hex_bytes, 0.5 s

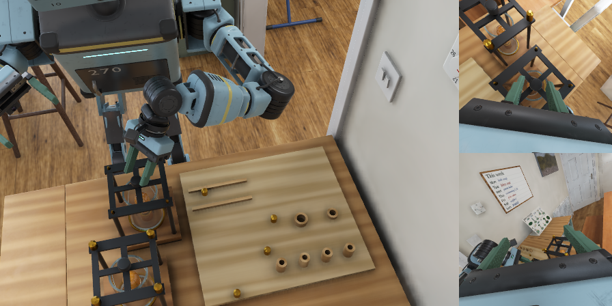R -396 685 588, 77 7 -63, -63 20 -75, 110. L -226 906 607, -36 84 -41, -75 0 66, 44. Base. Camera 1134, -1 81 59, 100 1 0

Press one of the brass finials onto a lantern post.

80080080080080080000046251D612A4781B4A8A7D800800800
